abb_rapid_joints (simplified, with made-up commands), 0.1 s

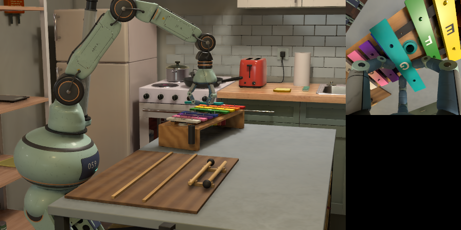R joints -26 22 90 -5 61 9, 461 220 142, 0 0 -100, 95 33 0, 37, tips 0 -26 132, 25 14 133, -22 11 131. Torso joints 265. Base. Camera 987 -1745 483, -31 93 -19, 95 32 -1
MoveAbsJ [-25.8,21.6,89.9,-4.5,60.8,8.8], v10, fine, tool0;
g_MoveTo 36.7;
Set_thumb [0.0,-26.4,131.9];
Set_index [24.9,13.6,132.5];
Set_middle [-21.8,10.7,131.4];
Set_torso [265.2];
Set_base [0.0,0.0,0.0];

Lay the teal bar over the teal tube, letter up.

MoveAbsJ [-28.3,23.4,89.0,-4.9,60.1,12.0], v200, fine, tool0;
g_MoveTo 22.2;
Set_thumb [0.0,-24.6,130.9];
Set_index [17.8,9.7,129.4];
Set_middle [-16.8,11.6,129.4];
Set_base [0.0,0.1,0.0];
